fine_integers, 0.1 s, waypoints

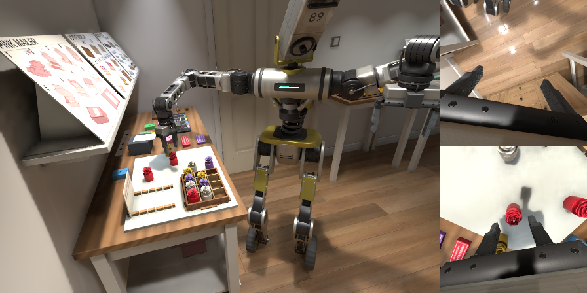R 275 -496 103, 0 0 -100, 99 -15 0, 54. L 330 331 303, 0 0 -100, 0 100 0, 110. Base. Camera 1065 116 597, -81 -37 -46, -38 92 -7
27472,-49574,10327,-23829,-20472,-46,5427,32959,33148,30333,-19,31412,5,11000,0,0,0

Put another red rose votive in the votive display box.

27483,-49636,8237,-23768,-20584,14,5427,32977,33059,30350,-19,31413,2,11000,-48,8,0
